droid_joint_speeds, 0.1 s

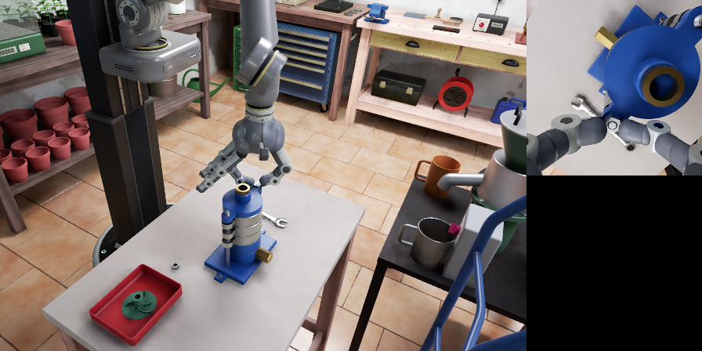R joints -3 55 -48 89 28 67 73, 594 -297 183, 0 0 -100, -87 -49 0, 10, tips 0 -19 158, 30 125 157, 0 14 160, -30 122 160. Torso joints 881. Camera 889 -948 713, -32 75 -58, 90 42 5

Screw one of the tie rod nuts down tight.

[-0.24, 0.26, -0.47, 0.01, 0.36, 0.32, 1.69, 1.00, 0.000, 0.000, 0.000, 0.000, -0.011, 0.016, 0.000, 0.000, 0.000, 0.000, -0.011, 0.011, 0.000]
